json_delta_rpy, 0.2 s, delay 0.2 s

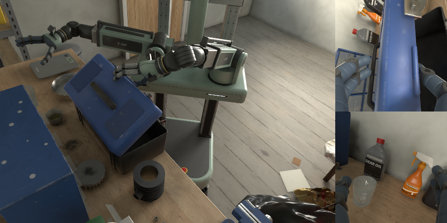R 267 -704 1079, 90 -43 -7, -39 -86 33, 126, tips 0 -75 146, 12 74 147, -12 74 147. L 459 -233 1138, -1 -85 -53, -47 47 -75, 69, tips 0 45 146, 12 -41 146, -12 -41 147. Camera 1190 -8 1708, -72 -6 -69, -13 99 6

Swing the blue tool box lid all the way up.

{"left": {"position": {"x": 21.2, "y": -22.3, "z": 13.0}, "rotation": {"roll": 5.0, "pitch": -1.1, "yaw": 4.4}, "grip": 0.32, "thumb": {"thumb_x": 0.0, "thumb_y": 23.4, "thumb_z": 6.4}, "index": {"index_x": 0.0, "index_y": -18.2, "index_z": 4.8}, "middle": {"middle_x": 0.0, "middle_y": -18.6, "middle_z": 4.9}}}
